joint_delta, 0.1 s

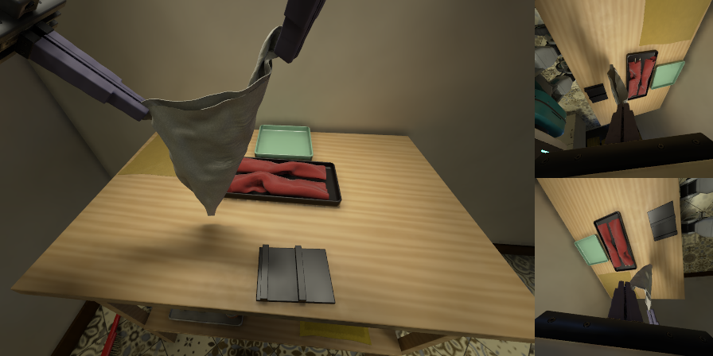R joints 131 22 -80 89 112 -88 11, 436 10 389, 39 32 -86, -86 46 -22, 2. L joints 145 69 -115 104 -43 78 129, 422 226 309, 22 -60 -77, 97 10 20, 2. Torso joints 315. Base. Head 6 43. Camera 152 8 440, 73 7 -68, 10 -100 0

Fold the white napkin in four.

R482499510499507489434498 L519475506484482539509498 B500500500
